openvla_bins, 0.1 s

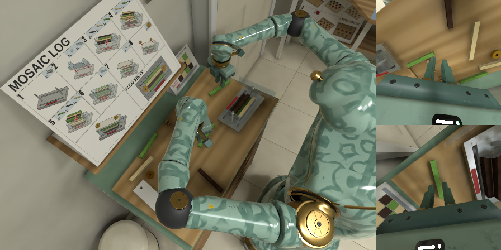R 138 -184 1125, 7 49 87, 62 66 -42, 21. L 27 57 950, 8 48 87, -95 31 -8, 16. Base. Camera 972, -7 -49 -87

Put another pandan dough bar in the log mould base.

127 128 128 128 128 128 49 116 142 127 127 121 115 37 128 128 128
